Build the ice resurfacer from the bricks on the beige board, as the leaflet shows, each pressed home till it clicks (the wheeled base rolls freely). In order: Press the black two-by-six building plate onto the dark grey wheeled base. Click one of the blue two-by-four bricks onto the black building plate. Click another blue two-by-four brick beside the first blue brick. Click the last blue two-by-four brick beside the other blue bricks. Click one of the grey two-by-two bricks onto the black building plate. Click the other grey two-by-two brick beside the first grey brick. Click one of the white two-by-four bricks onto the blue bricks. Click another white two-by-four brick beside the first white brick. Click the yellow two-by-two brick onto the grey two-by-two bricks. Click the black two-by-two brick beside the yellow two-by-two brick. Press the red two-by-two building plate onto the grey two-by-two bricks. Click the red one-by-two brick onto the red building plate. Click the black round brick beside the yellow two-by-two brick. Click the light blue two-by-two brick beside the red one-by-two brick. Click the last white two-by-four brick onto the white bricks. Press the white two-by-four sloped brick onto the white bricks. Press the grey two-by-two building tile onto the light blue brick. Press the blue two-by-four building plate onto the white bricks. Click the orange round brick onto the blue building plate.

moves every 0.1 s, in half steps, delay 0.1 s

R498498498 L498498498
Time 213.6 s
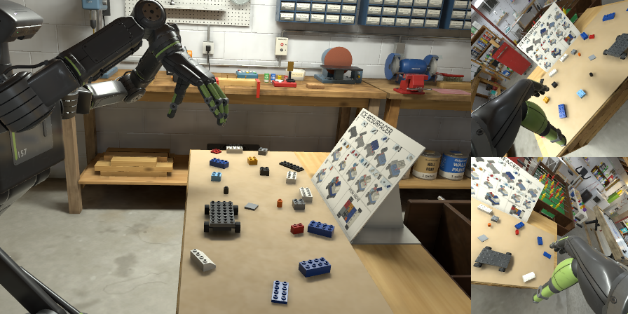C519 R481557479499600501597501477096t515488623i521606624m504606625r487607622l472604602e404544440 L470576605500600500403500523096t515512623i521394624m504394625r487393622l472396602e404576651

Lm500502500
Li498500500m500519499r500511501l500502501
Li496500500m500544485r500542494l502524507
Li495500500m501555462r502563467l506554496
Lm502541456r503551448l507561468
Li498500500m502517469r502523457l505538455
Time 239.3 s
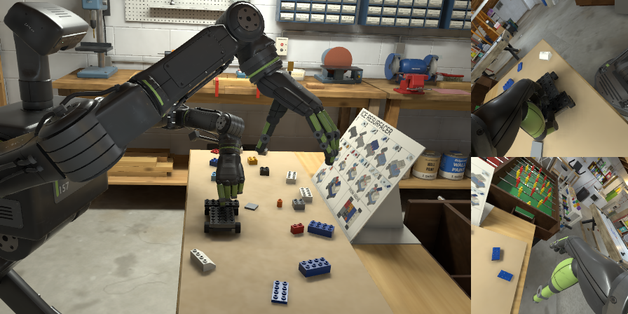C519 R527557425499600501597501476096t515488623i521606624m504606625r487607622l472604602e450544388 L496628519501600499499501600008t518469606i518438607m507455563r490457557l478459551e450588599

L497534504
L497530504
L497514504
L496496503
L496494501
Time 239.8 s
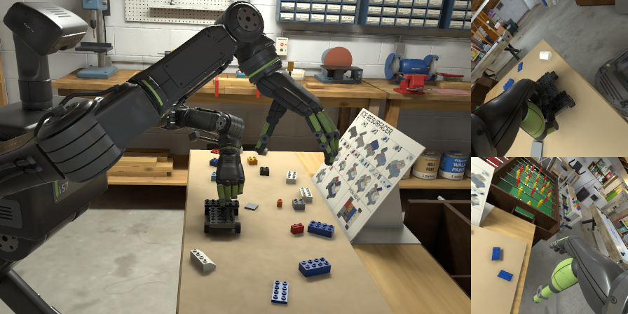C519 R527557425499600501597501476096t515488623i521606624m504606625r487607622l472604602e450544388 L497629519501600499499501600008t518470606i519438607m507455563r490457556l478459551e450588599

L496496499
Lt500492496i501508496l500499500
Lt499495497i500506497
Lt499496497i500504498m500500501
Lr500500501l501501501
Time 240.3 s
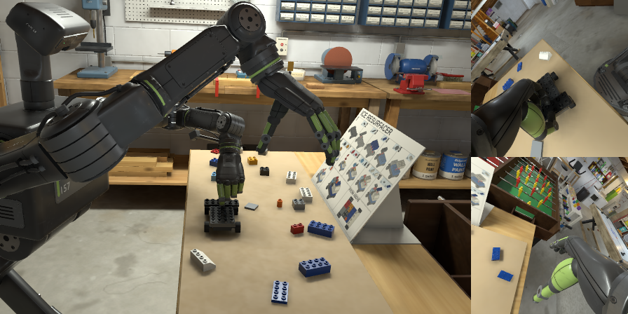C519 R528557425499600501597501476096t515488623i521606624m504606625r487607622l472604602e450544387 L496628519500600500499500600008t518470607i518439608m507455563r490457556l478458551e450587599

Lm500500502
Lt500498499i500503499m500500501
L498496498t500501500i500501500m500500499r500500499l500499499
Lt500503500i500498500
L498496498t500505500i500495500
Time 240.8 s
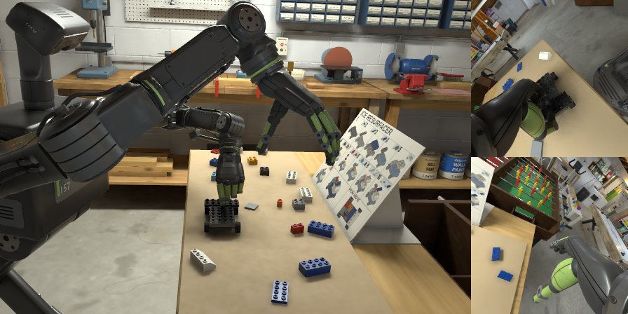C519 R528557425499600501597501476096t515488623i521606624m504606625r487607622l472604602e450544387 L496628519500600500499500600009t518470607i518439608m507455564r490457557l479459552e450587599

Li499494500m500500501r500500501l500500501
Lt499501500m500501505r500501502l500502504
Lm500502507r500502506l500501503
Lt500499499m500501507r500501504l500501504
L498490498m499500506l500500503
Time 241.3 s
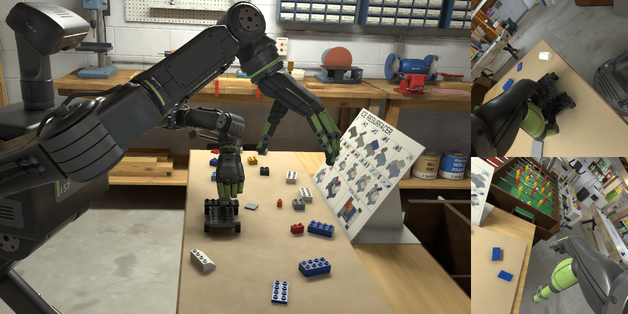C519 R528557425499600501597501476096t515488623i521606624m504606625r487607622l472604602e450544387 L496628519500600500499500600015t517474607i517433608m507456568r490458559l478459554e450587599

L500476498r500500502l500500503
L506468497500492500500
L517470494500478500500m500500501r500500502
L529478488500464500500r500500502l501500501
L538484485500450500500i500500499r500501503l501502502
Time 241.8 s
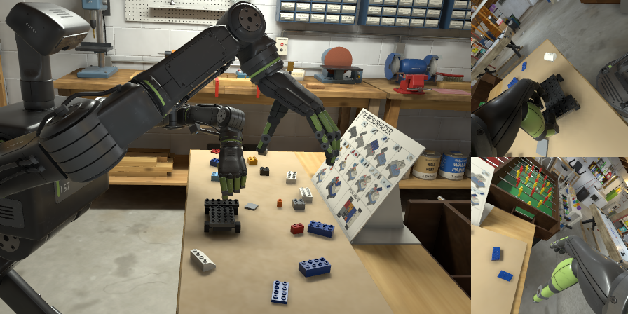C519 R528557425499600501597501476096t515488623i521606624m504606625r487607622l472604602e450544387 L498623519500600500492500600015t517474606i517432608m506457573r490459563l478459557e451587599

L544488484500444500500r500500502l500501501
L548490483500442498500r500500502l500501501
L546492484500440498500
L546494484500440500500
L546496484500442500500
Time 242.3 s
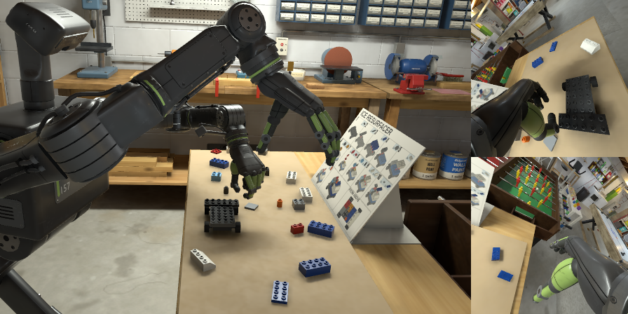C519 R528557425499600501597501475096t515488623i521606624m504606625r487607622l472604602e450544387 L511620515500600500444500583015t517474606i517432607m506457574r490459566l478461559e456589596

L546498484500440498500
L546498484502440498500e543512462
L546498484502442500500
L548498483500442498500
L546500482500440498500
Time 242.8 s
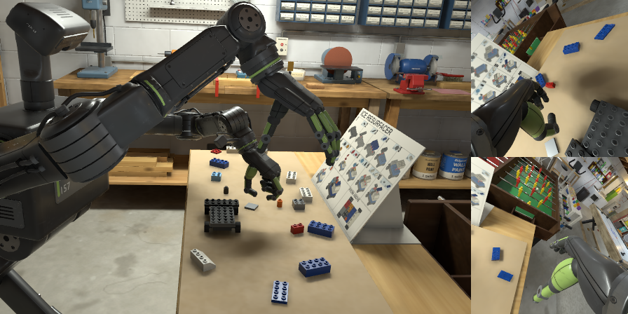C519 R528557425499600501597501476096t515488623i521606624m504606625r487607622l472604602e450544387 L524620511499600500409499542015t517474606i517432607m506457574r490459566l478461559e467593586

L546502484500440500500
L546502484500440500500
L546504484502440498500
L546504484502442498500
L546504484500442500500
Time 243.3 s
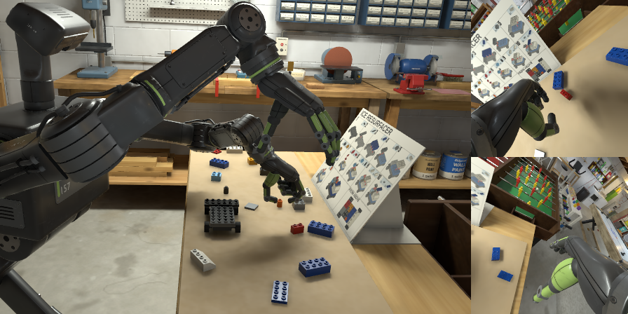C519 R528557425499600501597501475096t515488623i521606624m504606625r487607622l472604602e450544387 L537621507500600499401500488015t517474606i517432607m506457574r490459566l478461559e479597569

L548504483500440500500e537494418
L548506483502442498500e534490419
L546506484502442498500e529490413
L544510484500442498500e523490412
L544512484500444498500
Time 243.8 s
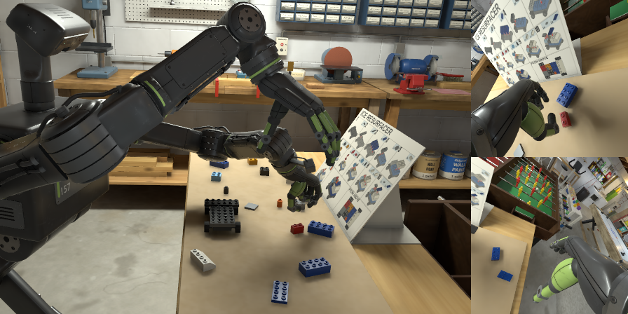C519 R528557425499600501597501475096t515488623i521606624m504606625r487607622l472604602e450544388 L550623502499600500422499438015t517474606i517432607m506457574r490459566l478461559e488596548

L541514488502452498500
L533514490502460498500
L521514493500470498500
L512514496500482500500
L504510501500492500500
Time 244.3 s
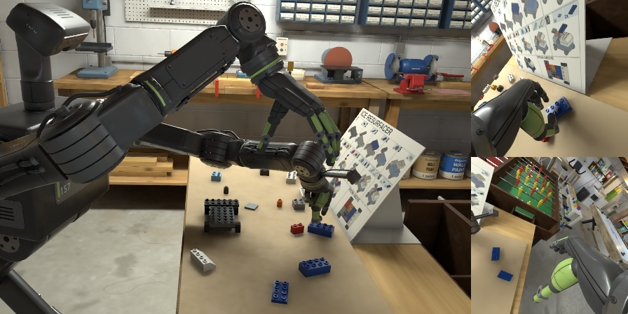C519 R528557424499600501597501476096t515488623i521606624m504606625r487607622l472604602e450544387 L560628499500600500454500411015t517474606i517432607m506457574r490459566l478461559e491592527

hold
L498500500
hold
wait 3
L498498502
hold
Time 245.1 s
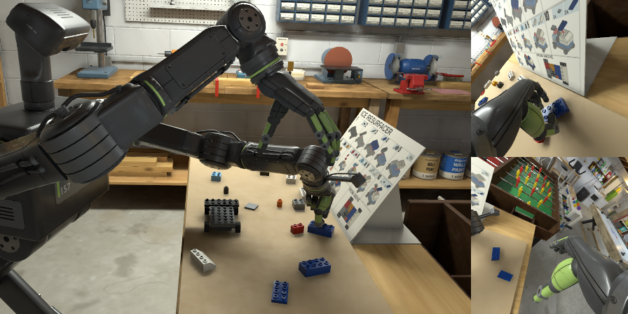C519 R528557424499600501597501475096t515488623i521606624m504606625r487607622l472604602e450544387 L561630499500600500457500410015t517474606i517432607m506457574r490459566l478461559e491591525

hold
hold
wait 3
L496510501500502500500
L496520501500504500500
L496518501
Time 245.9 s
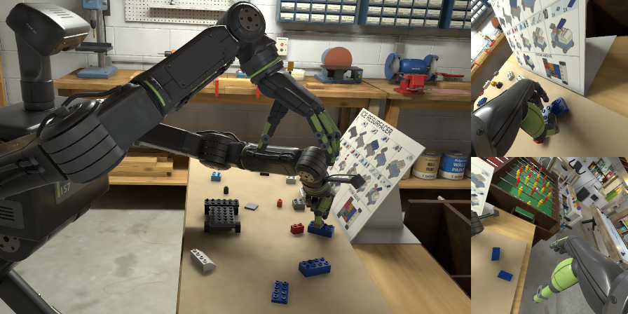C519 R528557424499600501597501476096t515488623i521606624m504606625r487607622l472604602e450544387 L561631499500600500456500410015t517474606i517432607m506457574r490459566l478461559e491592525

L498506500
L498500500
hold
hold
Lt500495500i501505500
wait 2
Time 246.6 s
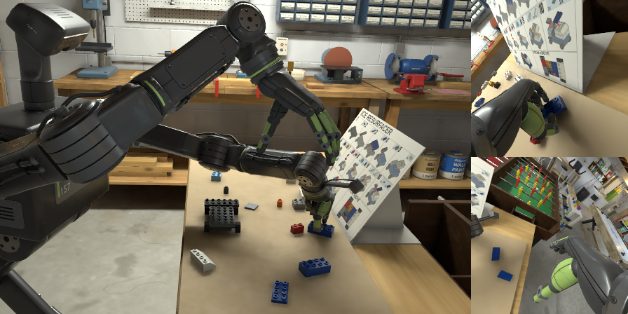C519 R528557425499600501597501476096t515488623i521606624m504606625r487607622l472604602e450544387 L561633499500600500455500411013t518473606i517433607m506457574r490459566l478461559e490594525

Lt500499500i500502500
Lt500500499i500503499r500500499
Lt500497497i500505497m500500497r500500497l501500498
Lt500494497i501507497
Lt501493497i502508497m500500497r499500497l501499497
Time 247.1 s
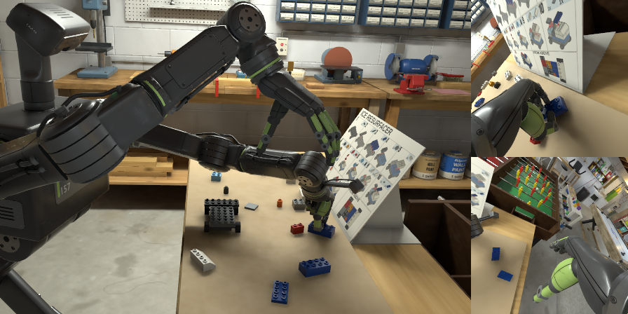C519 R528557425499600501597501476096t515488623i521606624m504606625r487607622l472604602e450544387 L561633499500600500455500411009t517470606i518437607m506457572r491459564l479461558e490594525

Lm500500497r499500497
Lt500493497m500500497l501500498
Lm500500497r500500497l500500498
Lm500500497l500500498
hold
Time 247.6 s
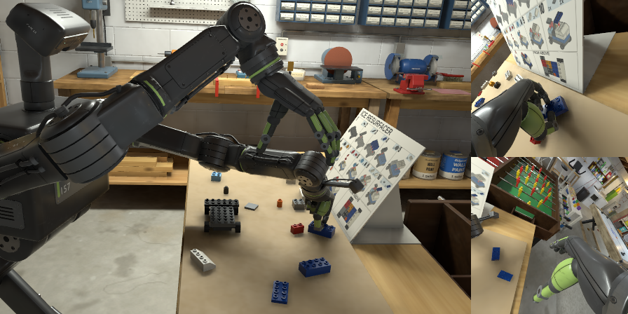C519 R528557425499600501597501476096t515488623i521606624m504606625r487607622l472604602e450544387 L561633499500600500455500411008t518470607i519437608m506457567r490459560l479460555e490594525

L498490500m500500497r500499497l500499498
L498476500
L496462501500502500500
L492452503500504500500i501509496m500499498r500499498l500499498
L484452504500516500500
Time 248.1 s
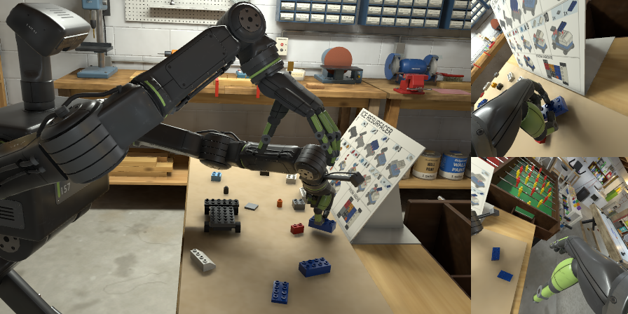C519 R528557424499600501597501476096t515488623i521606624m504606625r487607622l472604602e450544387 L561628499500600500454500411008t518470607i519437608m506457564r490459557l478459552e491592526

L473464506500530500500
L461476507500542500500e494512573
L453482508500550500500e489514582
L449482509500556500500e485512583
L449486509500558502500
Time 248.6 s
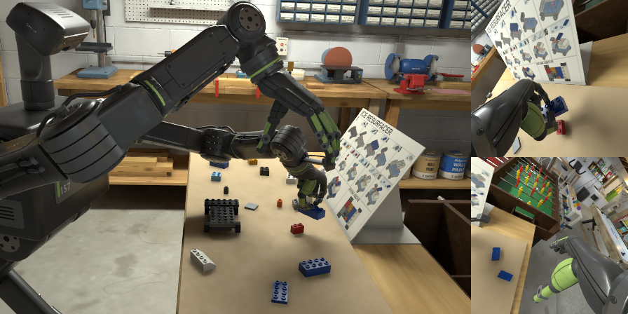C519 R528557425499600501597501476096t515488623i521606624m504606625r487607622l472604602e450543387 L552620501501600500427500432009t518470607i518437608m506456563r490458556l478458551e490593541

L451486509500558502500
L451490509500556502500t501494497i501507496m500499500r500499500
L451490509500556500500t501495498
L451490509500556500500t500496498i500506497
L449490509500556502500i501505498
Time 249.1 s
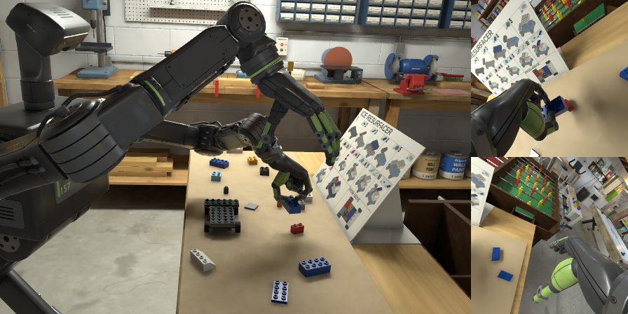C519 R528557425499600501597501476096t515488623i521606624m504606625r487607622l472604602e450544387 L539617503501600500402501479009t518470607i518437608m506455562r490457556l478458551e483595561

L448492507498556502500
L450494507498556502500t500495497i501506497e462490564
L451494509500556500500t500494497i501507496
L451494509500556500500t500493497i501508496
L450494507500556502500
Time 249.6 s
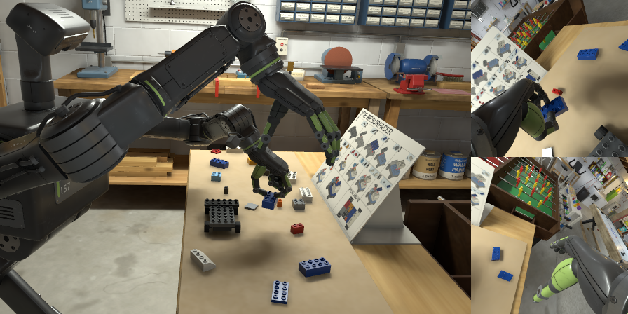C519 R528557425499600501597501476096t515488623i521606624m504606625r487607622l472604602e450544387 L526616506501600500405500531009t518470607i518437608m506455563r490457556l478458551e474594578

L451496509500558502500
L449496509500558500500
L451498509500556500500
L450498507500556502500t500494497
L450500507500556502500t500493497
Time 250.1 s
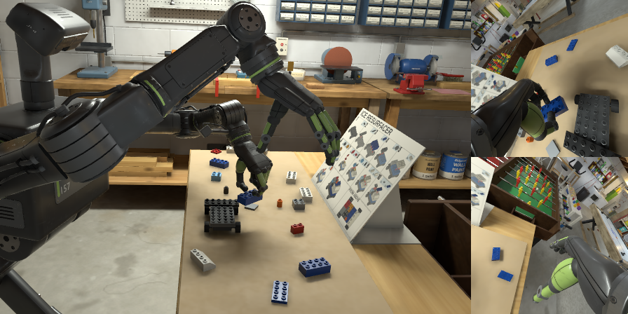C519 R528557425499600501597501476096t515488623i521606624m504606625r487607622l472604602e450544388 L513616508501600500434500575009t518470607i518437608m506455563r490457556l478458551e464591589

L451500509498556500500
L451504509500556500500
L455504508500554500500
L458508506500548502500t500494497
L466510505500538502500t499495497i501507496
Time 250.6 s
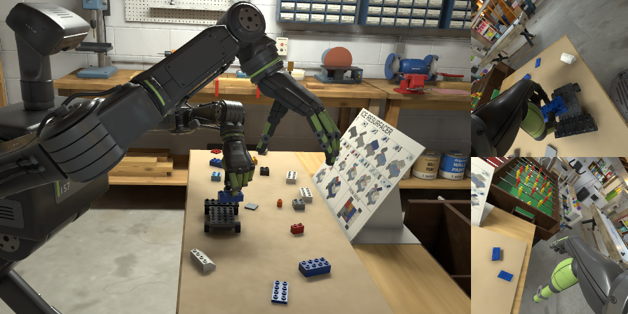C519 R528557425499600501597501476096t515488623i521606624m504606625r487607622l472604602e450544388 L501617511501600500479500598009t518470607i518437608m506455563r490457556l478458551e458590594

L474512503500528500500t499497499i501504498
L484512502500518500500m500501501r500500501l501500501
L490508499m500501502
Lt500497498
L498498498500502500500
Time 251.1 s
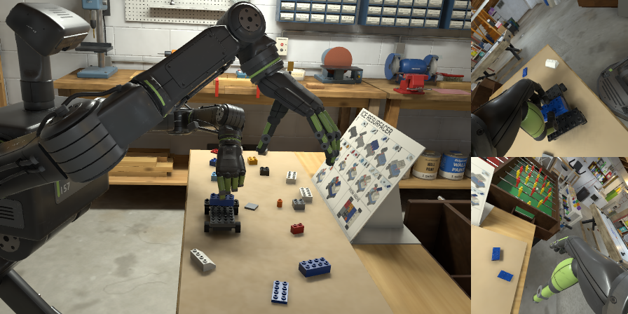C519 R528557425499600501597501476096t515488623i521606624m504606625r487607622l472604602e450544388 L496620512500600500497500600009t517470607i518437608m506456564r490457557l479458551e456591595

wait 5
Lm500500501r500501501l500501501
hold
hold
L498500500500490500500
L500502500500482500500
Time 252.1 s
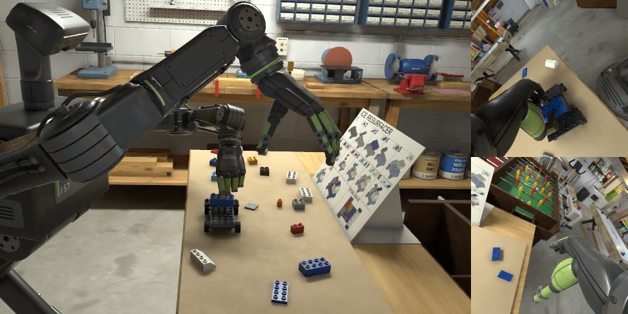C519 R528557425499600501597501476096t515488623i521606624m504606625r487607622l472604602e450544388 L496620511500600499497501600009t518470607i518437608m506456565r490458558l478459552e457591595

L500506500500486498500
L498510498
L496512499
L498510498
L498508500
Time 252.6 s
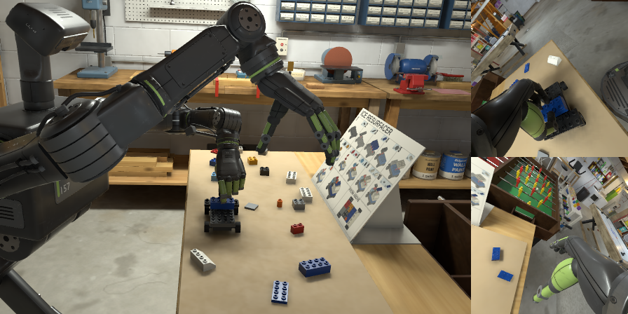C519 R528557425499600501597501476096t515488623i521606624m504606625r487607622l472604602e450544388 L496623512501600499489501599009t518470607i518437608m506456565r490458558l478459552e454590596

L498506500
hold
L498502498i501505497
Lt500496498i501506497m500500499r499499499l500499499
Lt500495498i501507497m500500498
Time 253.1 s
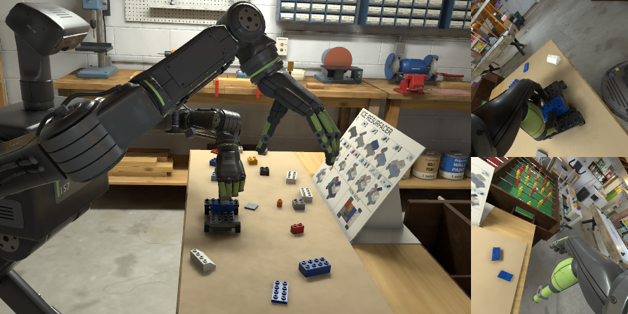C519 R527557425499600501597501476096t515488623i521606624m504606625r487607622l472604602e450544388 L496624512501600499489501599009t518470607i518437608m506456565r490458558l478459552e454590596

Lt500494497r500499498
Lt500493497i501508497
Lm500499499
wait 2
L498510498l500500499
L498520500
L498524500
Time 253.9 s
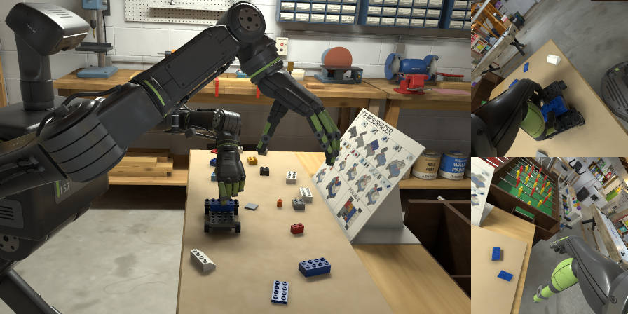C519 R528557425499600501597501476096t515488623i521606624m504606625r487607622l472604602e450544388 L496624512501600499489501599009t517470607i518437607m506455563r490457556l478458551e454591596

L498528500502500502500
L498532500
L498536502
L499536504
L499532504
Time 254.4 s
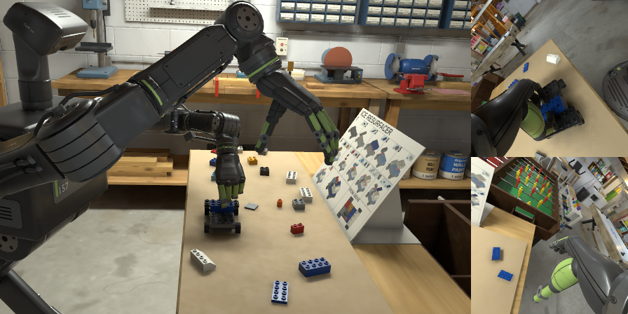C519 R527557425500600501597501476096t515488623i521606624m504606625r487607622l472604602e450544388 L496626511502600498489502599009t516469605i518436605m506455563r490457556l478458551e454591596

L499514504
L499498504
L498494502
hold
hold
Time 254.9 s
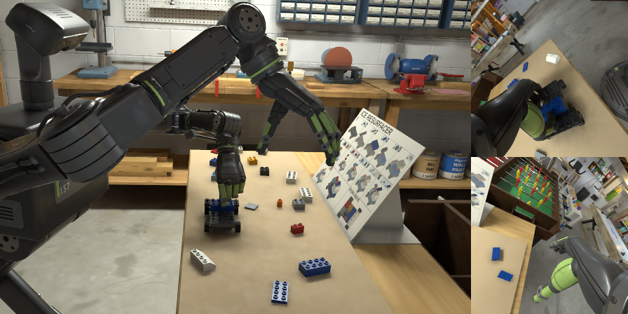C519 R528557425499600501597501475096t515488623i521606624m504606625r487607622l472604602e450544388 L496625512500600499489501599009t516470607i518438607m506455563r490457556l478458551e454591596

Lt502492496
Lt502493496i501506497
Lt502496497i501504498
Lt502497498
Lt500499499i500502499
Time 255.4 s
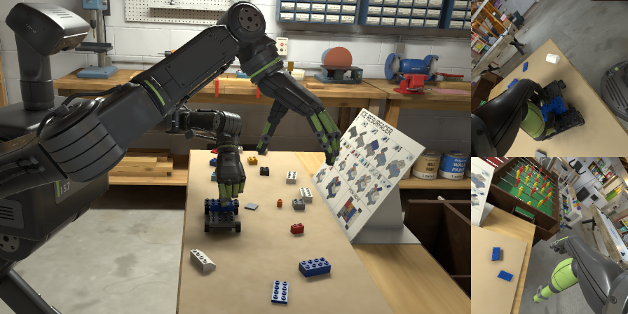C519 R528557425499600501597501476096t515488623i521606624m504606625r487607622l472604602e450544388 L496625512500600499489501599009t516470607i518438607m506455563r490457556l478458551e454591596

L498496498t500501500i500499500
Lt500504501i500497500
Lt500505500i500496500
Lt500503500i499496500m500501503r500501502l500501501
Lm500501506r500503503l501502505
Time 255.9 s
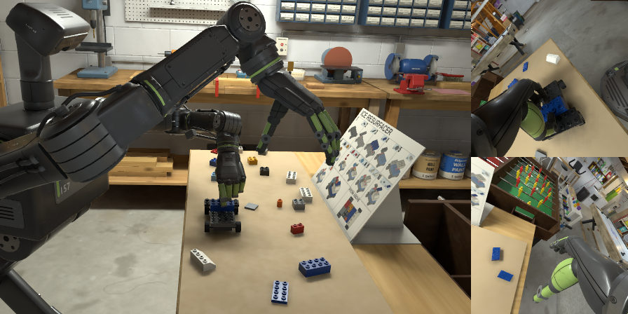C519 R528557425499600501597501476096t515488623i521606624m504606625r487607622l472604602e450544388 L497625512500600499489501599013t516473607i518435607m506455563r490457556l478458551e454591596

Lt501499499r500502506l501501504
L498496498m500500506r500501504l501502504
L498486498m500500505l501501504
L499474496m500501505r500500502l500501504
L513466480500496500500r500500502
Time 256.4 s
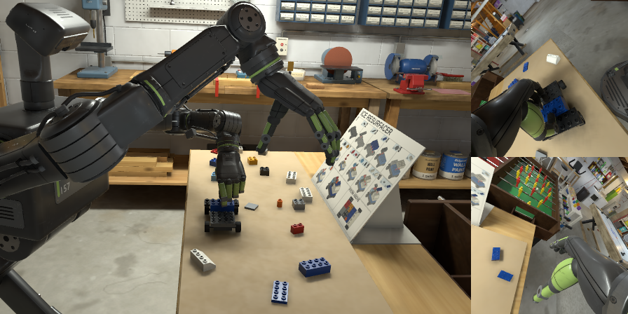C519 R528557425499600501597501476096t515488623i521606624m504606625r487607622l472604602e450544388 L497624512500600499489501599014t517473606i517433607m506456571r490460562l479461556e454591596

L535466461500494500500r500500502
L558476438502492500500r500500502e574520436
L574486419502490500500r500500502l501500501
L581494409500488500500r500500502
L581500409500488498500
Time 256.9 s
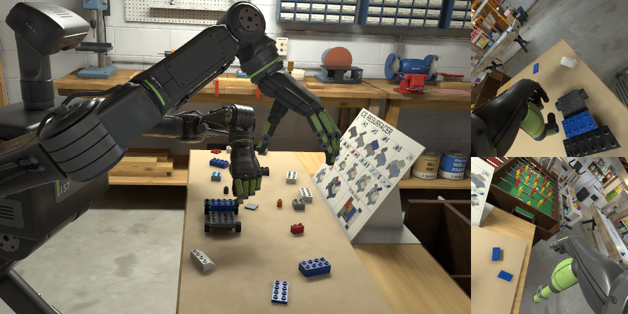C519 R528557425499600501597501475096t515488623i521606624m504606625r487607622l472604602e450544387 L508617500500600500483500599014t517473606i517433607m506457574r490460565l478461559e469595583

L583506410500488498500
L583510410500488498500
L581514412500488498500
L581516412499488496500
L579522415499488496500
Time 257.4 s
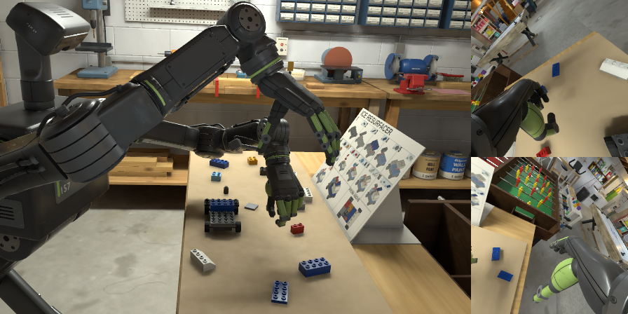C519 R528557425499600501597501476096t515488623i521606624m504606625r487607622l472604602e450543387 L530620475499600500473500596014t517473606i517433607m506457574r490460566l479461560e485596556

L572526422500488498500
L560528437500490498500
L546528453499494496500
L527526472499496496500
L513520488
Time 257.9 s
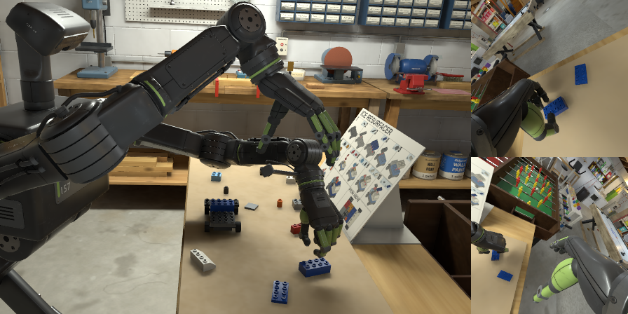C519 R528557424499600501597501475096t515488623i521606624m504606625r487607622l472604602e450543387 L548627456499600500465499594014t517473606i517433607m506457574r490460566l479461560e490594532

L504510497
L500502500
hold
hold
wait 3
L495502505500502500500
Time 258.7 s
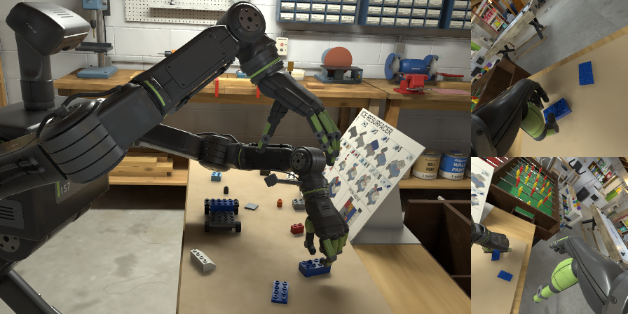C519 R528557424499600501597501475096t515488623i521606624m504606625r487607622l472604602e450543387 L550630454500600500464500593014t517473606i517433607m506457574r490460566l479461560e490595529

L493508507500504500500
L493510505
L494510503500502500500
L498508500
L498506500
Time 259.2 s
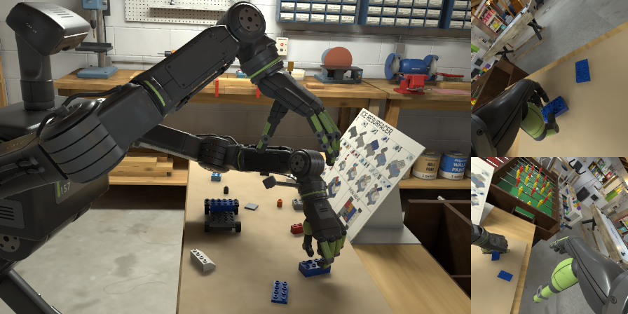C519 R528557425499600501597501476096t515488623i521606624m504606625r487607622l472604602e450543387 L549632455500600500466500594014t517473606i517433607m506457574r490460566l479461560e490596530

hold
hold
hold
Lt500495500i500505500
hold
hold
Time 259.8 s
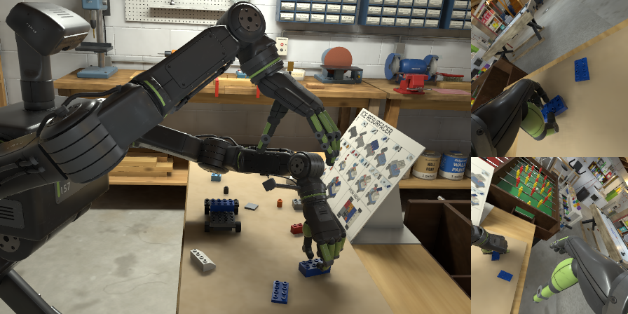C519 R528557424499600501597501476096t515488623i521606624m504606625r487607622l472604602e450543387 L549633455500600500466500594010t517471606i517435608m506457574r490460566l479461560e490597530

Li500505500
Lt500504500
Lt500501499i500502499
Lt501497498i501503497m500500498r500500498l500499498
Lt501493497i501505496m500500497r500500497l501500497
Li501506497m500500497l501500497
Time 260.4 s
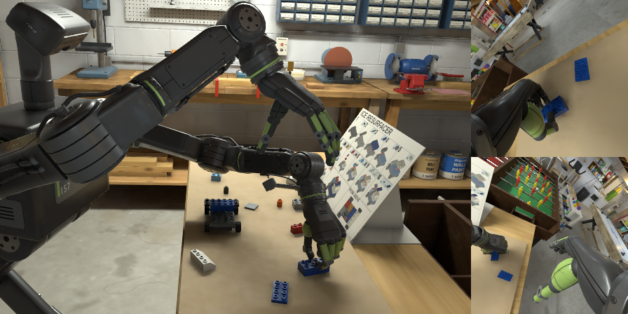C519 R528557424499600501597501476096t515488623i521606624m504606625r487607622l472604602e450543387 L549633455500600500466500594008t517471606i518438607m506457574r490460565l479461559e490597530

Lt500493497i501509496m500500497r500500497l501500497
Li501509497m500500497r500500497
Lm500500497l500500498
Lm500500497r499500497l500500498
L498490500
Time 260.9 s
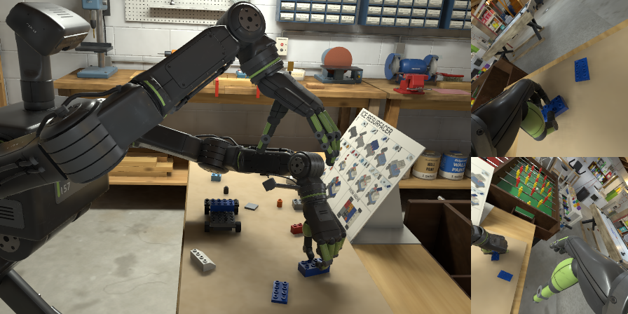C519 R528557424499600501597501476096t515488623i521606624m504606625r487607622l472604602e450543387 L549633455500600500466500594007t518469606i518438608m506457568r491460561l479461555e490597530

L498476500m500500497r500499497l500499498e506482499
L496460503
L493448507
L475446522500504500500m500499498r499499499l500499499
L449450543500510500500
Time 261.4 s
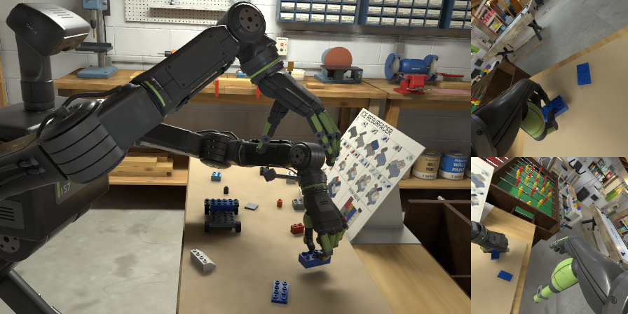C519 R528557424499600501597501475096t515488623i521606624m504606625r487607622l472604602e450544387 L549626456500600500466500594007t518469607i518438609m506457565r490459557l479460553e491593532

L428458564500512502500
L415466576500514502500i502509495m500499499r500499499l500499499
L408474583500516502500
L406478583500516502500e465506600
L406482583500516502500
